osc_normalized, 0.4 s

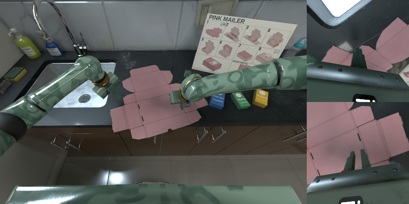R 489 -118 906, 42 8 -91, 17 -99 -1, 18. L 521 177 902, 10 -29 -95, 73 -63 27, 0. Base. Head 0 54. Camera 125 0 1405, 58 0 -81, 0 -100 0

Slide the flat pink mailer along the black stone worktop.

[0.477, -0.263, -0.007, 0.011, -0.072, 0.126, 0.93, -0.075, -0.033, 0.011, 0.565, -0.402, -0.387, 1.00, 0.000, 0.000, 0.000, 0.000, 0.000]
